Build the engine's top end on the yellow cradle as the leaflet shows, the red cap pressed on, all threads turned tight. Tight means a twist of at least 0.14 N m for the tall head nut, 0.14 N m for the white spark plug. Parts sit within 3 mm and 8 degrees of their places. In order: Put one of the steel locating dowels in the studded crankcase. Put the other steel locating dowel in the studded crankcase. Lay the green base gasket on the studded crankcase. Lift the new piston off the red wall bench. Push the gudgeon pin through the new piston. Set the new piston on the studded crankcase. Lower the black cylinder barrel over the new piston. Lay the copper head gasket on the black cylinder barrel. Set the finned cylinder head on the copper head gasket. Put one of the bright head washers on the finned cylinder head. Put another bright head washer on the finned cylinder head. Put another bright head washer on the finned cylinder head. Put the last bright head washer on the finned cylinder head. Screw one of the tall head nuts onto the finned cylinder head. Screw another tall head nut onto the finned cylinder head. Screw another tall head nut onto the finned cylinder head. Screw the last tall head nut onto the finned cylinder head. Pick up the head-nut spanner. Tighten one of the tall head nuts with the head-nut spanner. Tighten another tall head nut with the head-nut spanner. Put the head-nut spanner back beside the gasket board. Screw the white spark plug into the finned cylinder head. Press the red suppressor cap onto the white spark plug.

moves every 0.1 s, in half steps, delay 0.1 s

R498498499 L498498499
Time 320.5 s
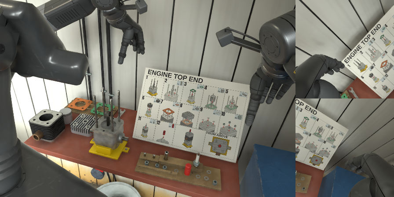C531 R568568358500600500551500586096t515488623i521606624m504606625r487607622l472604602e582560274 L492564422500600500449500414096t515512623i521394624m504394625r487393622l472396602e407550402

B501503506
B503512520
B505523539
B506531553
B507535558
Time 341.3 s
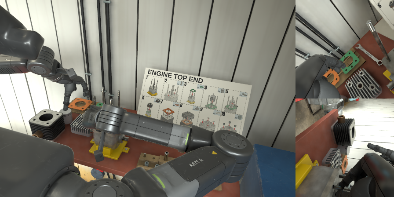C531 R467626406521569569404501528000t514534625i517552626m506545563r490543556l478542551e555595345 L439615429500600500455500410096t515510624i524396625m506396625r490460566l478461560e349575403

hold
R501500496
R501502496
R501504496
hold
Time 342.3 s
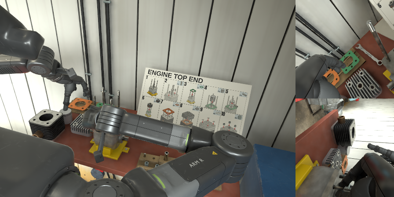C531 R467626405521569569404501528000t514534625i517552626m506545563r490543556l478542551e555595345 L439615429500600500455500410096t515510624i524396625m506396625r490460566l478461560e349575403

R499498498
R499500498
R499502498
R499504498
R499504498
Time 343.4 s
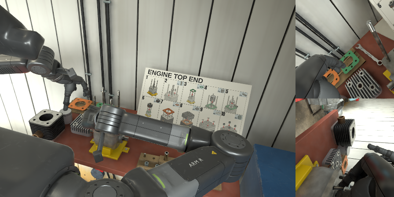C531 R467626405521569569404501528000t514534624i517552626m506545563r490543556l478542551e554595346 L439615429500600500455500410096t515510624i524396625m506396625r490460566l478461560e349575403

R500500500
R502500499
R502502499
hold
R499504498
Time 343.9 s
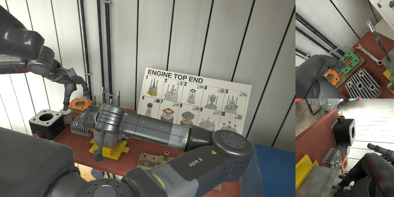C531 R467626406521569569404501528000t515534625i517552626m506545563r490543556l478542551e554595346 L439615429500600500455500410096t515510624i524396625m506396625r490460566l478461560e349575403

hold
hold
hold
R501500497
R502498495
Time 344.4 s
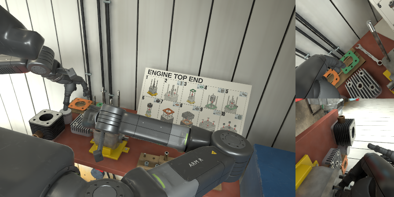C531 R467626406521569569404501528000t514534624i517552626m506545563r490543556l478542551e554595346 L439615429500600500455500410096t515510624i524396625m506396625r490460566l478461560e349575403

R502498499
R503500501
hold
R503500497
R503502497
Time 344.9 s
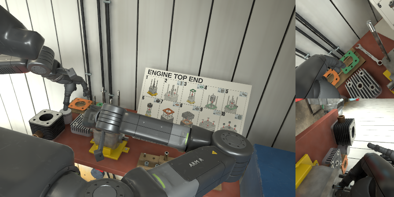C531 R467626406521569569404501529000t515534625i517552626m506545563r490543556l478542551e555595345 L439615429500600500455500410096t515510624i524396625m506396625r490460566l478461560e349575403

R501504497
hold
hold
R501500496
R500498494
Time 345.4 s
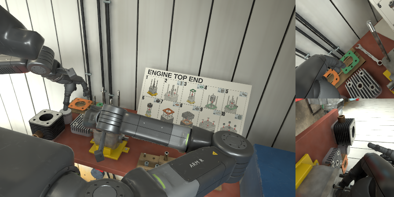C531 R467626406522569569404501529000t515534625i517552626m506545563r490543556l478542551e555595345 L439615429500600500455500410096t515510624i524396625m506396625r490460566l478461560e349575403

hold
R498500494
R498502494
R499504496
hold
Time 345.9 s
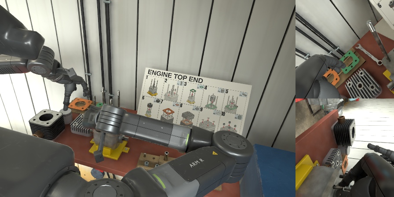C531 R467626405521569569404501529000t516535625i517552626m506545563r490543556l478542551e555595345 L439615429500600500455500410096t515510624i524396625m506396625r490460566l478461560e349575403

Rt501509497i500497498l500500501
Ri500497498
Ri500497498m500500501r500500501
Ri500498498
R499502498
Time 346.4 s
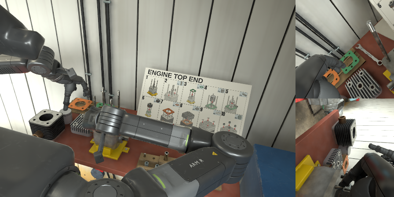C531 R467626405521570568404501529000t516534624i517552626m506545563r490543556l478542551e555596345 L439615429500600500455500410096t515510624i524396625m506396625r490460566l478461560e349575403

R499504498
R501504497
Rt501507498
Rt500502499i500499500
R499498498t500499500i500501500
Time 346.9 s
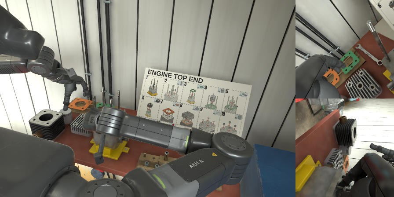C531 R467627405521570569404501529000t516534624i517552626m506545564r490543557l478542552e555596345 L439615429500600500455500410096t515510624i524396625m506396625r490460566l478461560e349575403

Rt500499500i500502500
Rt500498500
Rt500498500i499504501
Rt500495500i499509501m500500502r500499501l500499501
Rt500494500i498515500m500499505r500498503
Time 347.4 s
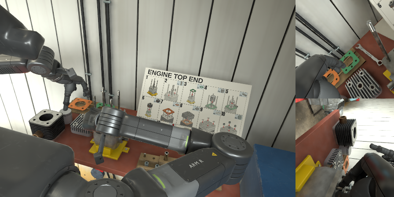C531 R467627405521570569404501529003t515531625i516553626m506545564r490543557l478542552e555596345 L439615429500600500455500410096t515510624i524396625m506396625r490460566l478461560e349575403

Rt500497500i498516498m500500506r500499503l501498503
Rt500501500i499515497m500500506r500498504l502497504
Rt500503500i500505499m500500505r500499506l501499505
Rt500504500i500500501
Ri500502502m500499502r500500504l500501503
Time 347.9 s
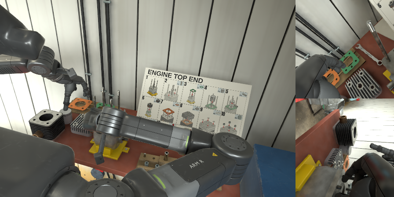C531 R468627405522570568404501529012t515528625i515566624m506544572r490540564l479539557e555596345 L439615429500600500455500410096t515510624i524396625m506396625r490460566l478461560e349575403

Ri500499501
Ri500497501m500500501
Rt500505499i500498500r500500499
Rt500509498i500493498m500500497r500500497l501500498
Rt499500500i500499500m499500500r500501500l500500501
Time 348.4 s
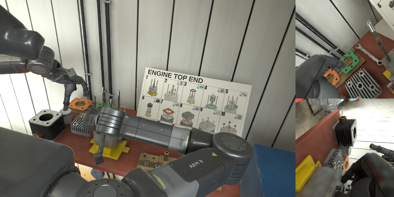C531 R467627405521570569404501529005t515533624i516563625m506543574r490540566l478539559e555596345 L439615429500600500455500410096t515510624i524396625m506396625r490460566l478461560e349575403

Rm500500501r500500501
R499492496t500496501
R499484496t500498500
R499474492
R502470487
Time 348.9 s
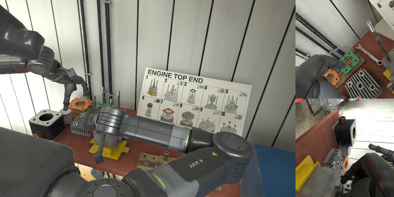C531 R467625405521570569404501529007t515531625i516562626m507543574r490540566l478539560e555595345 L439615429500600500455500410096t515510624i524396625m506396625r490460566l478461560e349575403

R505470483499500503500
R505476485
hold
R501496496
hold
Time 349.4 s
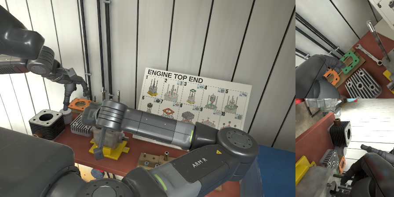C531 R468620402521570568404500528007t515531624i516562626m507543574r490540566l478539560e556592344 L439615429500600500455500410096t515510624i524396625m506396625r490460566l478461560e349575403

hold
R507500491498502501500t500498500i499502500
R516502484494502502500
R530506471487506505500t500499500
R545508459482508508500i500501500
R557512451474512511500
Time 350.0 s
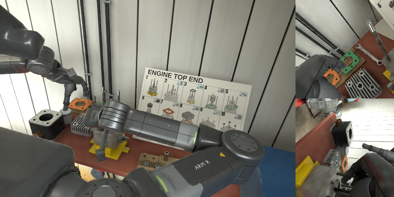C531 R472622398521575563405500531009t515529624i515564626m507544574r490540566l478539560e561591337 L439615430500600500455500410096t515510624i524396625m506396625r490460566l478461560e349575403

R561516449470512512500
R556516461469512513500e533484429
R549516477469512515500e521486444
R542518492470514517500
R537518502471514519500
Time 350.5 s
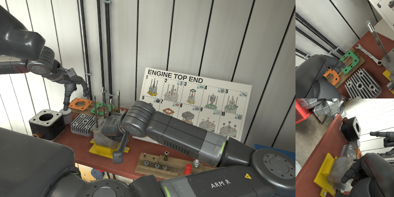C531 R487627387516591539409498542009t515529624i515564626m507544574r490540566l478539560e568589320 L439615429500600500455500410096t515510624i524396625m506396625r490460566l478461560e349575403

R534518507472514518500
R534518512472512518500
R529518515472512518500
R527518518472512518500
R526518521473514520500
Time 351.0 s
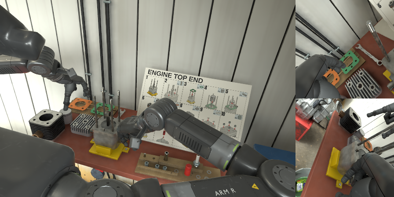C531 R494632389504599516415496552009t515529624i515564626m507544574r490540566l478539560e569590317 L439615429500600500456500410096t515510624i524396625m506396625r490460566l478461560e349575403

R527520522471514521500
R525520523473512520500
R525520523472512518500
R525520523472512518500
R525520523473512520500
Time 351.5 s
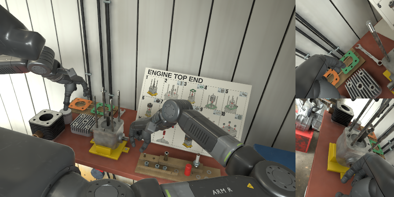C531 R501637394487599491422495563009t515529624i515564626m507544574r490540566l478539560e568594320 L439615429500600500455500410096t515510624i524396625m506396625r490460566l478461560e349575403

R525522523473514520500e491512522
R525520523472514518500
R520516516479510514500
R515512512485506512500
hold
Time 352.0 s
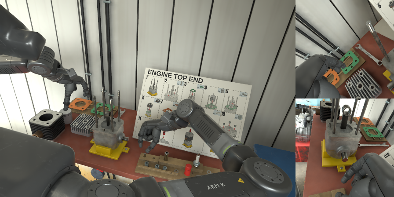C531 R507643400467589469430499572009t515529624i515564626m507544574r490540566l478539560e565598326 L439615429500600500455500410096t515510624i524396625m506396625r490460566l478461560e349575403

R500500500498502501500
hold
R499498498
hold
R499506498
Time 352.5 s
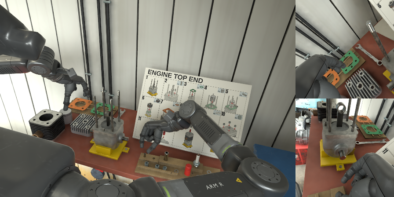C531 R507644400466588468431500573009t515529624i515564626m507544574r490540566l478539560e565598326 L439615429500600500455500410096t515510624i524396625m506396625r490460566l478461560e349575403

R498516494
R498526494
R498526494
R499522496
R499514498
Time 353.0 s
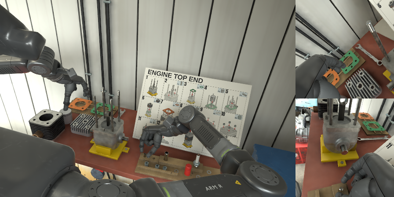C531 R507650399466588468431500573009t515529624i515564626m507544574r490540566l478539560e565601325 L439615429500600500456500410096t515510624i524396625m506396625r490460566l478461560e349575403

R499506498
hold
Rt499503500i500496500
Rt500505500i501494500
R497500499
Rt500505500i501494500
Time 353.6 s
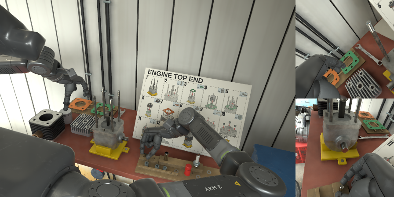C531 R507650399466588468431500573004t516532625i516559626m507544574r490540566l478539560e565601325 L439615429500600500455500410096t515510624i524396625m506396625r490460566l478461560e349575403

Rt499505500i500494500
Rt499505500i501494500
Rt499506499i501494499
Rt499504499i501496499
Rt499508497i501492497m500500498r500500498l501500498
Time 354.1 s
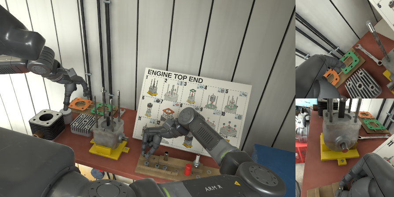C531 R507650399466588468431500573000t516535625i517554626m506544574r490540566l478539560e565601325 L439615429500600500455500410096t515510624i524396625m506396625r490460566l478461560e349575403

Rt499510496i501490496m500500497r500500497
Rm500500497r500500497l501500497
Rt500511497m500500497r500500497
Rm500500497r500500497l501500497
Rm500500497r500500497
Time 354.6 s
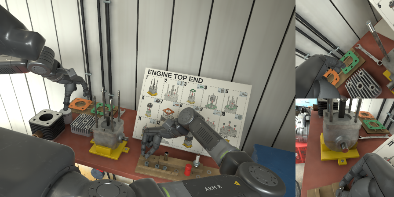C531 R507650399466588468431500573000t516536624i516554626m507544570r490540562l479540556e565601325 L439615429500600500455500410096t515510624i524396625m506396625r490460566l478461560e349575403

R499500498
Rt500510497i502490497m500500497r500501497l500500498
hold
hold
R499496498m500500497r500501498l500501498
R499492498
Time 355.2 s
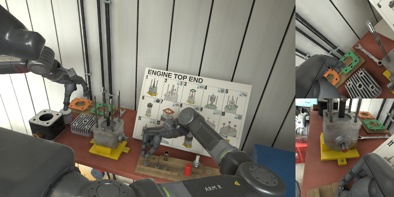C531 R507650399466588468431500573000t516536625i517554626m507544566r490540558l479540553e565601325 L439615429500600500455500410096t515510624i524396625m506396625r490460566l478461560e349575403

R499486498t500508498i501491497m500501498
R499478498t500506499i500493498m500501500r499502500l500501500
R497474499i500494498m500500502r499501501l500500501
R497474499m500500503r500500502l500500502
Rt501506498r500499502
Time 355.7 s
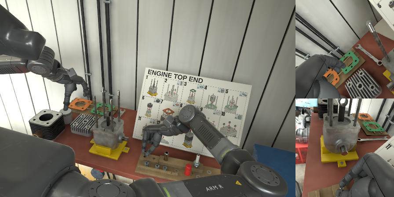C531 R507647399466588468431500573000t515535625i516554626m507544564r490542557l478541552e565600325 L439615429500600500455500410096t515510624i524396625m506396625r490460566l478461560e349575403

R499494498
hold
Rm500499501r500500501l501499501
R498496501
R493492505499496498500
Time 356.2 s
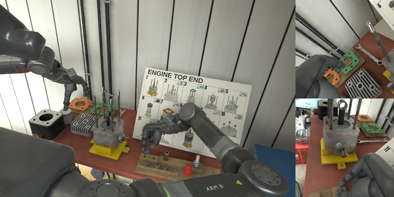C531 R507645399466588468431500573000t516536625i516554626m507544567r490541560l479540554e565599325 L439615429500600500455500410096t515510624i524396625m506396625r490460566l478461560e349575403

R488484513501492497500e492490526
R476470528503486497500
R465458540505480496500
R453444553509474495500
R449436560511470494500
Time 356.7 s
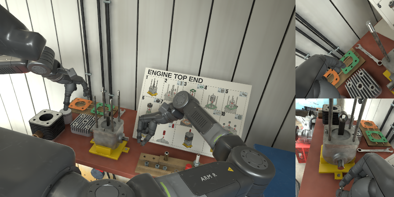C531 R501637408473590467421500562000t516536625i516554626m507543567r490541560l479540555e560596338 L439615429500600500456500410096t515510624i524396625m506396625r490460566l478461560e349576403

R446432563511468494500
R445434561509468495500e428462591
R444432564509468495500e417452590
R445436560509470495500
R446454546503476497500t502507498
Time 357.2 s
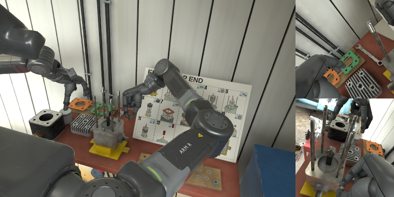C531 R487621425487594468407499537000t516536625i516554626m507543567r490541560l479540555e540586361 L439615429500600500456500410096t515510624i524396625m506396625r490460566l478461560e349575403

R451472530496482499500i501492497
R456496509489490504500t501505499i501494498
R460512495483496506500
R468524488483500506500
R476526485487500505500t501506498
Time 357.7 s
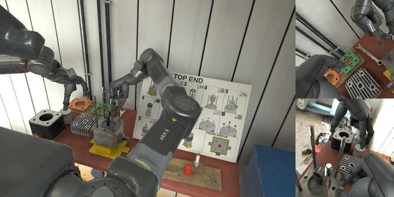C531 R475620427487590457404500528000t517535625i516554626m507543567r490541560l479540555e526586370 L439615429500600500455500410096t515510624i524396625m506396625r490460566l478461560e349575403

R487520486
R493514486
hold
R501502496
hold
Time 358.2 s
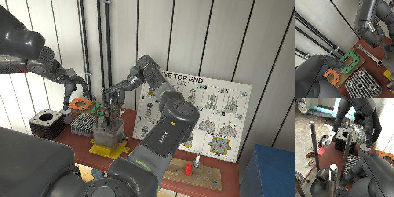C531 R473624425487588455404500528000t517535625i516554626m507543567r490541560l479540555e527589370 L439615429500600500455500410096t515510624i524396625m506396625r490460566l478461560e349575403

R501500497498500501500
hold
hold
R503500497499500504500
R503506497496500508500
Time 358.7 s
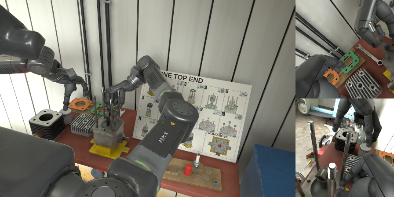C531 R473624425485588454404499528000t517535625i516554626m507543567r490541560l479540555e527590370 L439615430500600500456500410096t515510624i524396625m506396625r490460566l478461560e349575403

R503510497
R501508497
hold
hold
hold
R501502497
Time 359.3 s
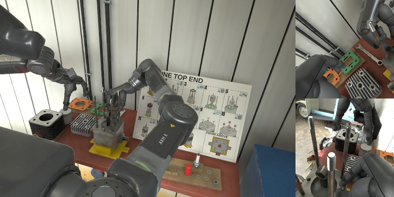C531 R474626425483586453404497528000t517535625i516554626m507543567r490541560l479540555e526591370 L439615429500600500455500410096t515510624i524396625m506396625r490460566l478461560e349575403

R501506497
hold
Rt500504499i501495499
Rt500501500i500498500
Rt500499500i500500499
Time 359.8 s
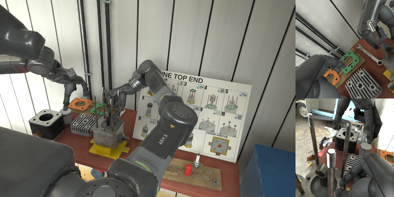C531 R474627425483586453404497528000t517535625i516555627m507543567r490541560l479540555e526592370 L439615430500600500455500410096t515510624i524396625m506396625r490460566l478461560e349575403

Rt500499500i500501500
Rt500498500i500502500
Rt500498500i499504500
Rt500495499i499510499m500500501r500500501l500500501
Rt499495499i498513498m500500504r500500502l500500502
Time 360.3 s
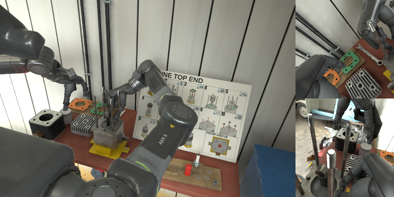C531 R474627425483586453404497528003t517531625i516556627m507543568r490541560l479540555e526592370 L439615430500600500455500410096t515510624i524396625m506396625r490460566l478461560e349575403

Ri499509498m500500505r500500503
Rt499501500i500503500m500500504r500500503l500500502
Ri500499501l500500502
Rm500500502r500500502
Rt499502500i500498500l500500501
